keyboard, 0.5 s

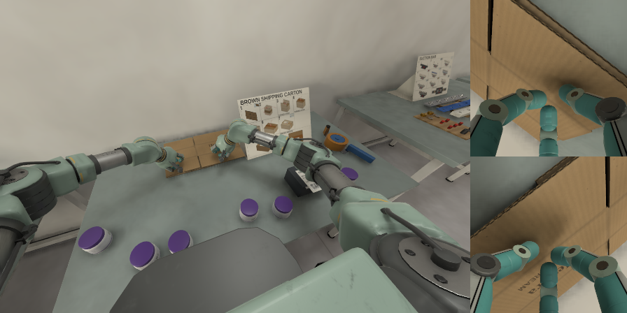R -89 552 599, -44 81 37, -62 -58 52, 12, tips 0 -20 150, 9 6 147, -9 6 147. L -281 554 528, 10 82 56, -13 57 -81, 12, tips 0 21 151, 9 -6 147, -9 -5 147. Base. Head -20 44. Camera 592, 0 70 71, 100 0 0

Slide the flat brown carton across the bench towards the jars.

R> a73 f2 s28 x1 thumb 0 11 -2 L> a78 r2 s35 k5 q18 l14 x6 thumb 0 -14 -5
